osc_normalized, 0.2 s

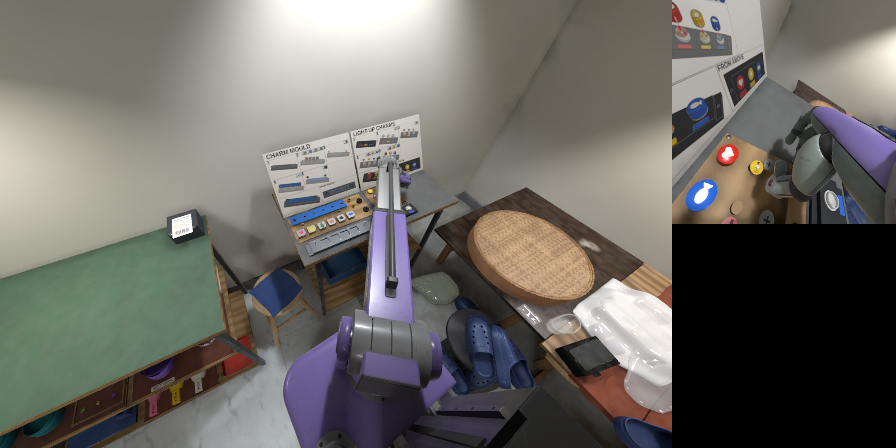R 604 -595 54, 12 -6 -99, -20 -98 3, 12, tips 17 26 104, 17 69 105, 6 37 87, -8 32 78, -19 32 71. Base. Head -31 50. Camera 22 129 814, 54 -33 -77, -52 -85 0

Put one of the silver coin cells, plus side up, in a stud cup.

[-0.002, -0.002, -0.001, 0.014, 0.066, 0.074, 0.86, -0.001, 0.008, -0.003, 0.003, -0.021, -0.009, -0.001, 0.001, -0.011, 0.000, -0.006, -0.008, 0.004, 0.000, -0.010, 0.000, 0.000, 0.000, 0.000, 0.000]
